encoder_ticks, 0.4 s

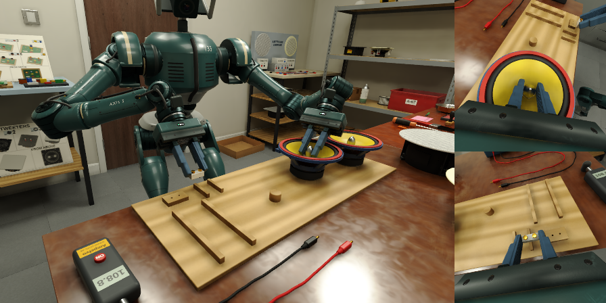R joints 50 44 -55 118 31 -76 -129, 539 -163 65, 73 12 -68, 17 -99 0, 33. L joints 52 31 -31 81 -102 82 -42, 584 144 77, 25 -65 -72, -94 -34 -2, 25. Torso joints 243. Base. Camera 1054 -372 332, -81 46 -37, 48 88 4
2621,2554,1422,3389,2400,1183,582,33,2634,2396,1692,2973,888,2978,1567,25,243,0,0,2048

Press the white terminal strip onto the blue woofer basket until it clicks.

2658,2367,1364,3399,2309,1022,656,23,2624,2386,1675,2954,875,2977,1559,15,241,0,0,2048
